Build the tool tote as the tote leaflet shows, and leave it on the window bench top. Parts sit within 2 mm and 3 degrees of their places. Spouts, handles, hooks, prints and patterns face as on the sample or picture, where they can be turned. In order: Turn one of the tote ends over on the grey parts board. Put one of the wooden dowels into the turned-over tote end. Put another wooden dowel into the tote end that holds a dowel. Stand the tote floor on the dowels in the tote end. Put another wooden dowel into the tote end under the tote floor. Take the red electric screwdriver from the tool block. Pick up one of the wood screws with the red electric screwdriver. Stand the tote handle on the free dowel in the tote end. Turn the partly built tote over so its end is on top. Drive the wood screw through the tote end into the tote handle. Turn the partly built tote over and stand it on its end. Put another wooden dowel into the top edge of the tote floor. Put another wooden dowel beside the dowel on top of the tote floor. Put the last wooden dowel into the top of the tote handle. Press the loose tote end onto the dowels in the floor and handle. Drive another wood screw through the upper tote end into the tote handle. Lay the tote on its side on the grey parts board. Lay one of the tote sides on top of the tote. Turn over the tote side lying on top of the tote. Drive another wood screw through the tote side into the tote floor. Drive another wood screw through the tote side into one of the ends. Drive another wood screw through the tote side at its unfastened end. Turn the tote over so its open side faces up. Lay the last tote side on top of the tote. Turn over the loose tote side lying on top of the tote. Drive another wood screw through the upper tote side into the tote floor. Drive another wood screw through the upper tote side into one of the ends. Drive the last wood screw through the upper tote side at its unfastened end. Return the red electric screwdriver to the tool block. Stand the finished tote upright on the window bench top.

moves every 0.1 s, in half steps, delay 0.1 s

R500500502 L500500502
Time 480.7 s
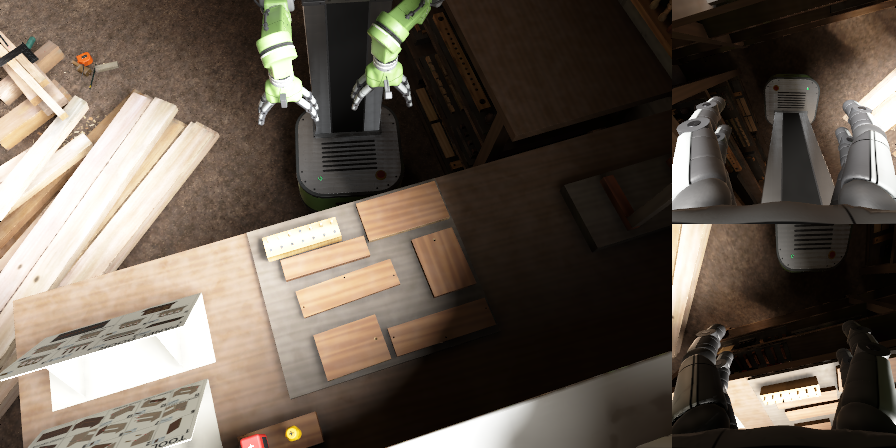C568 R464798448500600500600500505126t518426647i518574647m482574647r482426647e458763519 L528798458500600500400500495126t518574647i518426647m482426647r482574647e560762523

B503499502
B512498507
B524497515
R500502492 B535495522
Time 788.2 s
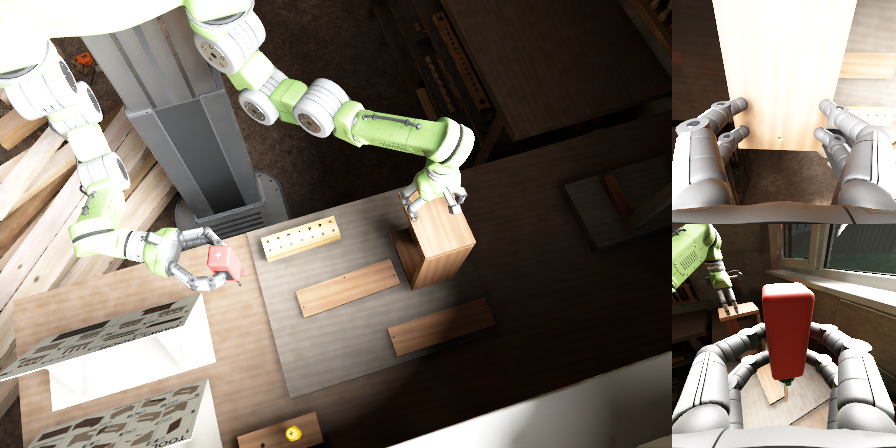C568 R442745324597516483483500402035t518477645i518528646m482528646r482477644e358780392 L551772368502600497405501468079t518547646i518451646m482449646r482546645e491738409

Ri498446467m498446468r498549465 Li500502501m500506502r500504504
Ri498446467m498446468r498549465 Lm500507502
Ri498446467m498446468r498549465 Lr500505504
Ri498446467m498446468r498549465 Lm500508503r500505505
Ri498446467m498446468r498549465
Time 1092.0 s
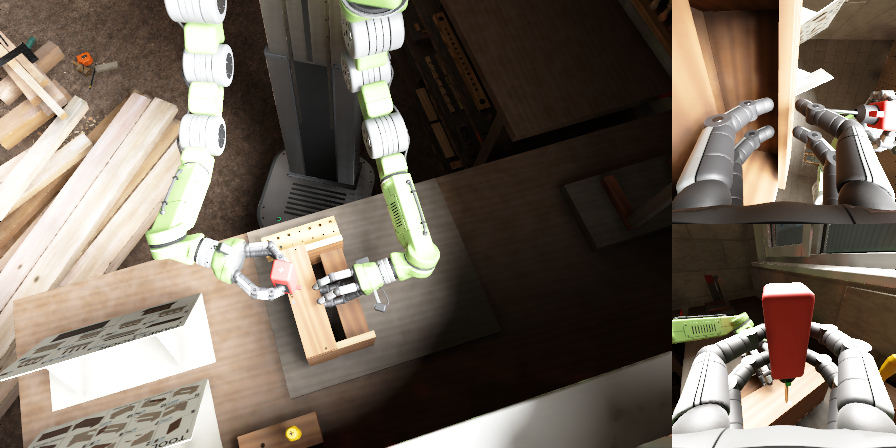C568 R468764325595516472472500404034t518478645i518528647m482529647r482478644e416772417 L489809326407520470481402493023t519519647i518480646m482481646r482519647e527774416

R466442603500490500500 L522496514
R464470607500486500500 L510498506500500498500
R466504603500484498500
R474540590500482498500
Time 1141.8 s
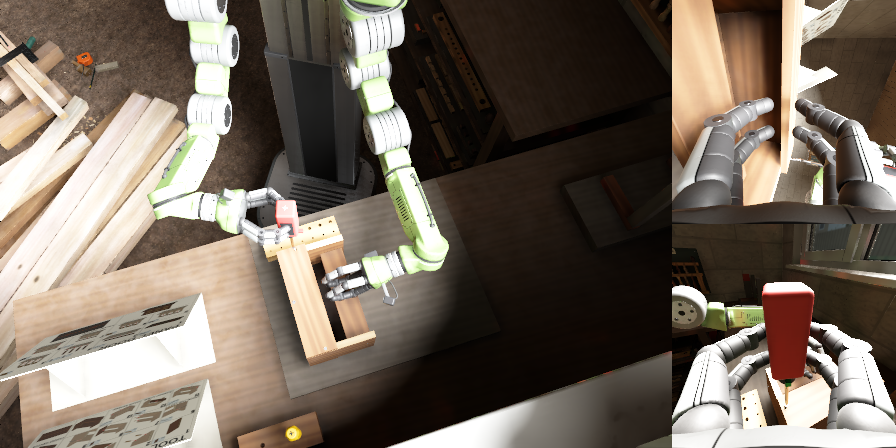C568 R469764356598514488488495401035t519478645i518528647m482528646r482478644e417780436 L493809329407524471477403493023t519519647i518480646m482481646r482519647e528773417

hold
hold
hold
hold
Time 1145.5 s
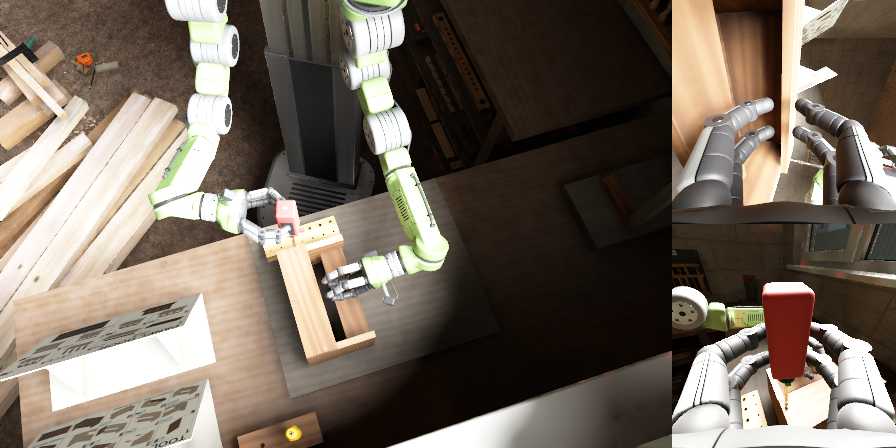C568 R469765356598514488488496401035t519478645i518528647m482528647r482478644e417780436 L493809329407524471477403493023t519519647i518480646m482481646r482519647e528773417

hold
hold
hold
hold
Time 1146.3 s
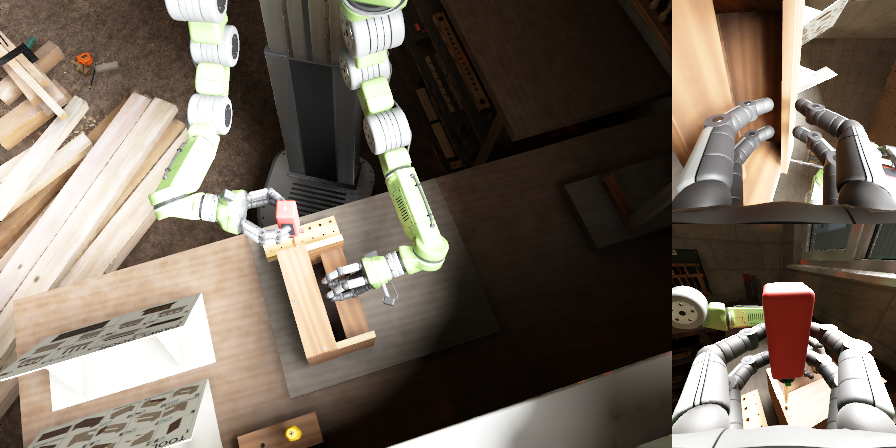C568 R470765356598514488488496401035t519478645i518528647m482528647r482478644e417780436 L493809329407524471477403493023t519519647i518480646m482481646r482519647e528773417

hold
hold
hold
hold
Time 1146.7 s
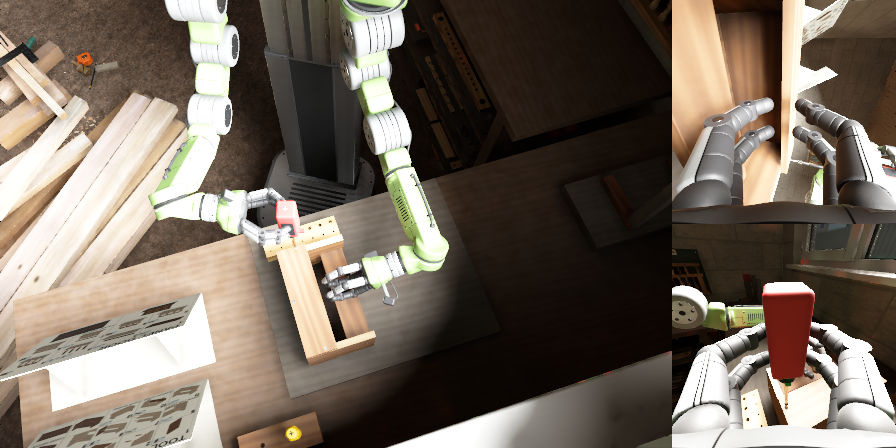C568 R470765356598514488488496401035t519478645i518528647m482528647r482478644e417780436 L493809329407524471477403493023t519519647i518480646m482481646r482519647e528773417

hold
hold
R498518504
R494528506
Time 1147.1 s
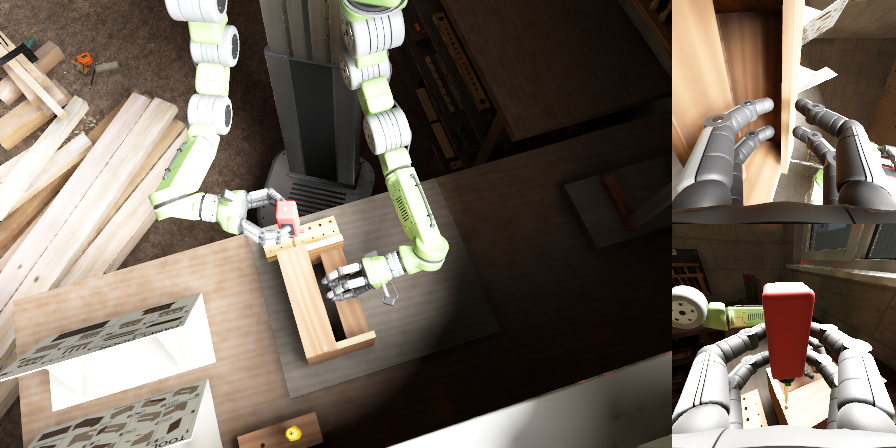C568 R470765356598514488488496401035t519478645i518528647m482528647r482478644e417780436 L493809329407524471477403493023t519519647i518480646m482481646r482519647e528773417

R494538504
R498546502
R500546498
hold
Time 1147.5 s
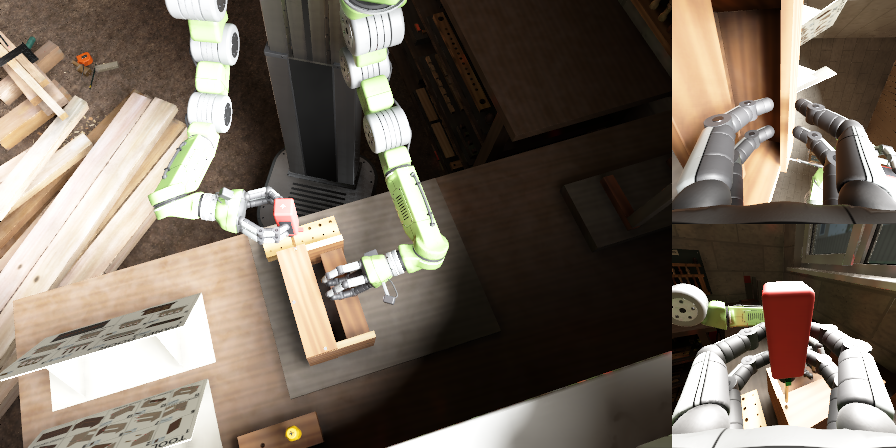C568 R469766357599512488488494401035t519478645i518528647m482529647r482478644e417781437 L493808329407524471477403494023t519519647i518480646m482481646r482519647e528773417

hold
hold
hold
hold
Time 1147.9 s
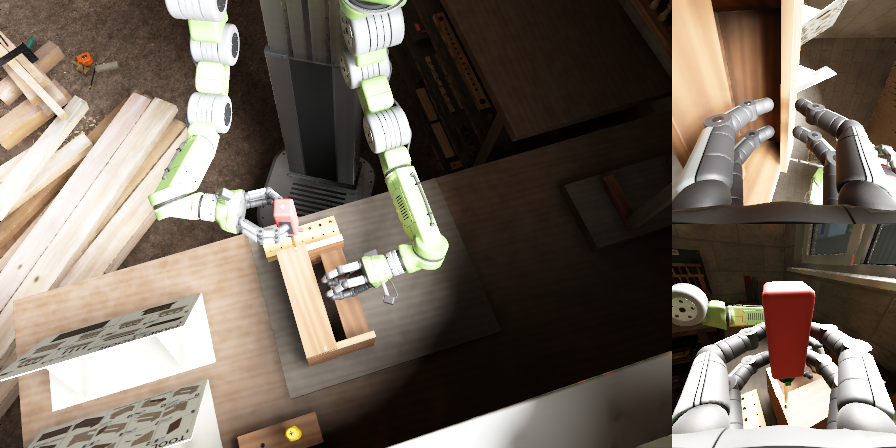C568 R468766357599512488488494401035t519478645i518528647m482528647r482478644e417781437 L493808329407524471477403494023t519519647i518480646m482481646r482519647e528773417

hold
hold
hold
hold
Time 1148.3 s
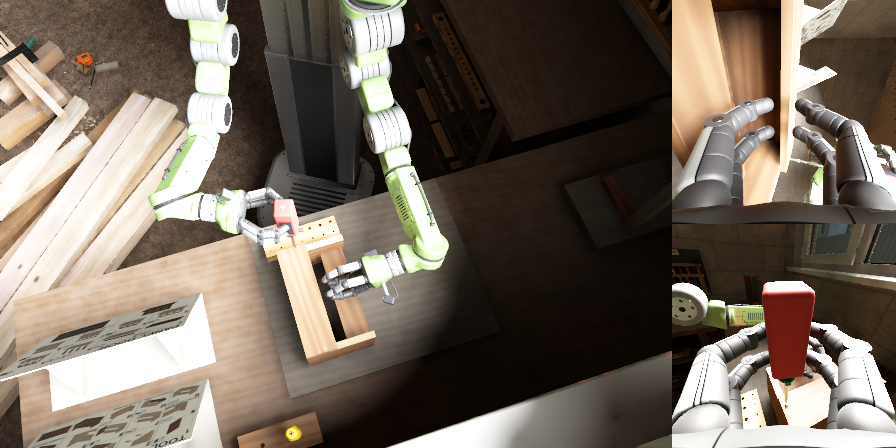C568 R468766357599512488489494401035t519478645i518528647m482528647r482478644e417781437 L493808329407524471477403494023t519519647i518480646m482481646r482519647e528773417

hold
R502536498
hold
hold
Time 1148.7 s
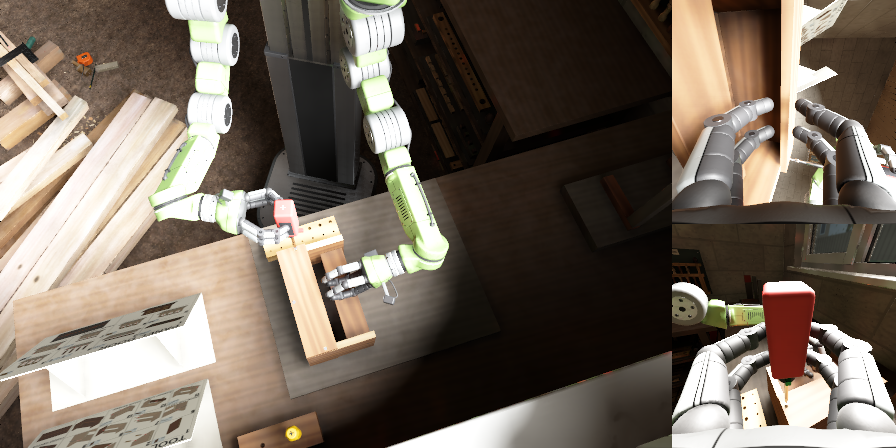C568 R469767357599512488489494401035t519478645i518528647m482528647r482478644e417781437 L493808329407524471477403493023t519519647i518480646m482481646r482519647e528773417

hold
hold
R500536498
hold
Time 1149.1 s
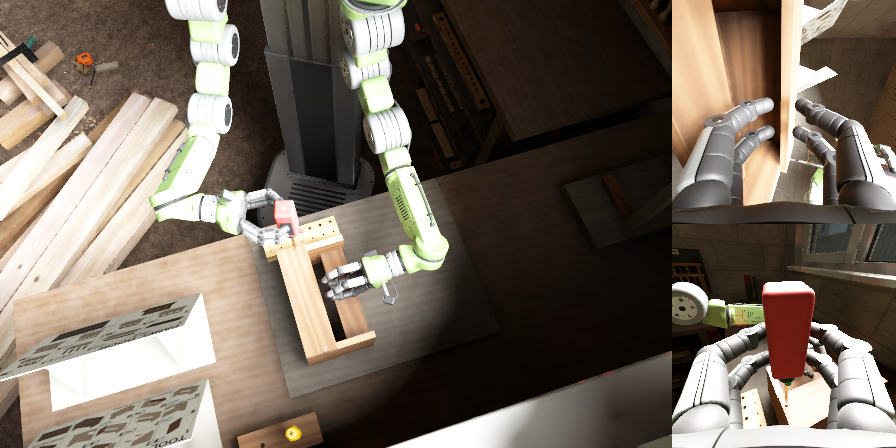C568 R469767357599512488489494401035t519478645i518528647m482528647r482478644e417781437 L493808329407524471477403493023t519519647i518480646m482481646r482519647e528773417

hold
hold
R502534498
R502536500
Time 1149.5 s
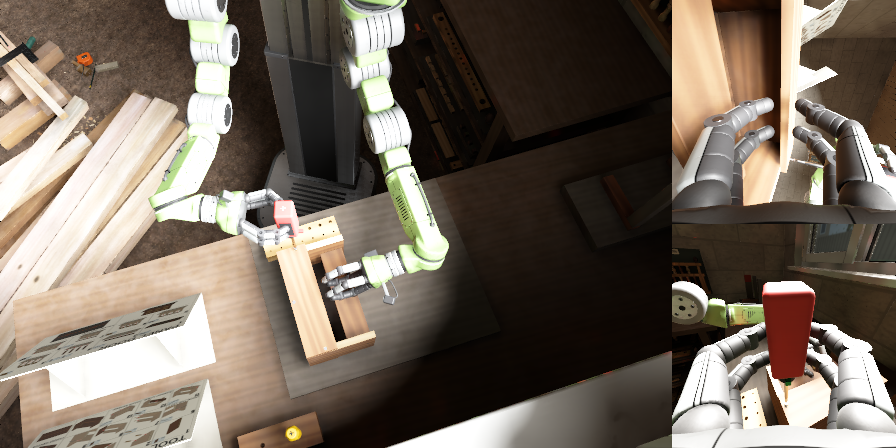C568 R469767357599512488489494401035t519478645i518528647m482528647r482478644e417781437 L493808329407524471477403493023t519519647i518480646m482481646r482519647e528773417

hold
hold
hold
R500536498
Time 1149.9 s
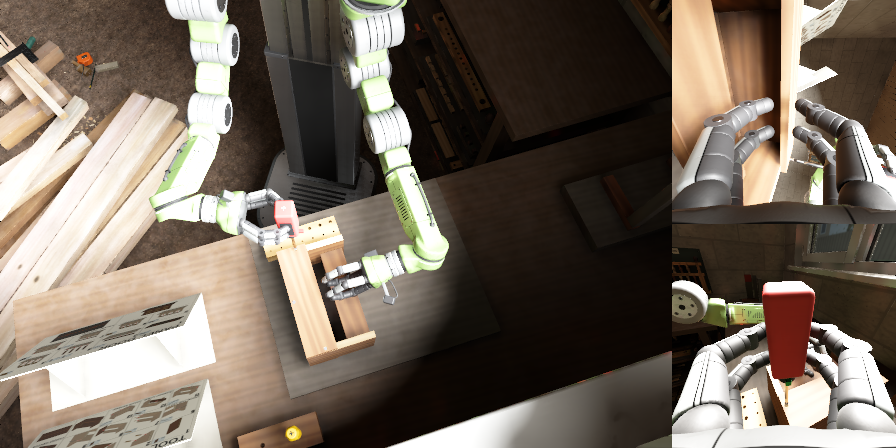C568 R469768357599512488489494401035t519478645i518528647m482529647r482478644e417781437 L493808329407524471477403493023t519519647i518480646m482481646r482519647e528773417

hold
hold
R502536498
hold
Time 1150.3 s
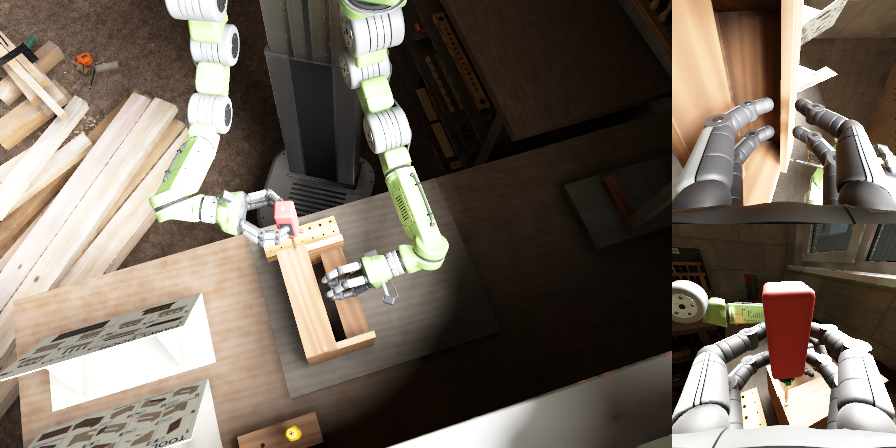C568 R469768357599512489489494401035t519478645i518528647m482529647r482478644e417781437 L493808329407524471477403493023t519519647i518480646m482481646r482519647e528773417

hold
R500536500
hold
R500536498
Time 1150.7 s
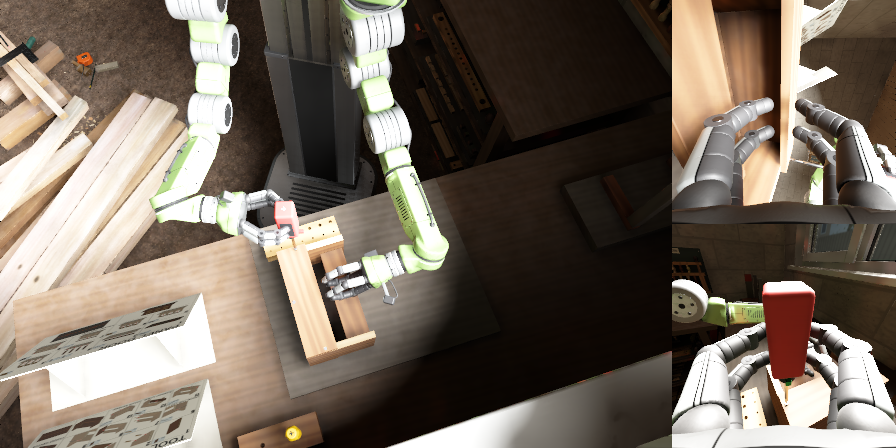C568 R469768357599512489489494401035t519478645i518528647m482529647r482478644e417782437 L493808329407524471477403493023t519519647i518480646m482481646r482519647e528773417

hold
R502536498
hold
R500536500
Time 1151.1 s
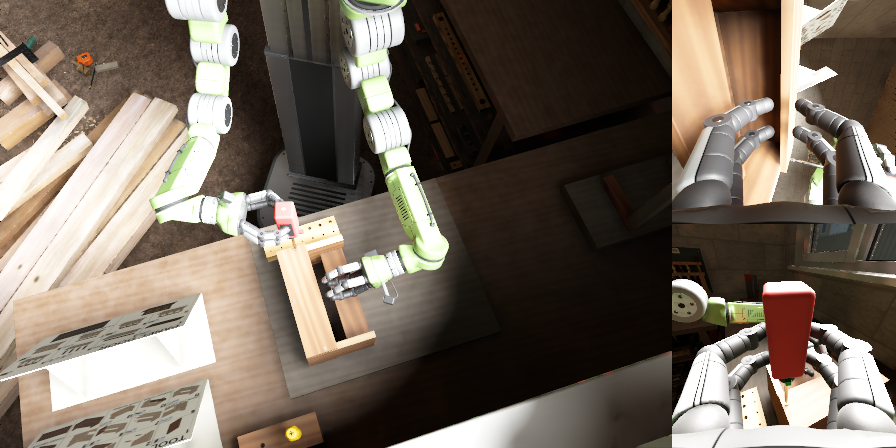C568 R469769357599512489489494401035t519478645i518528647m482528647r482478644e417782437 L493808329407524471477403493023t519519647i518480646m482481646r482519647e528773417

R500536500
hold
R502536498
hold
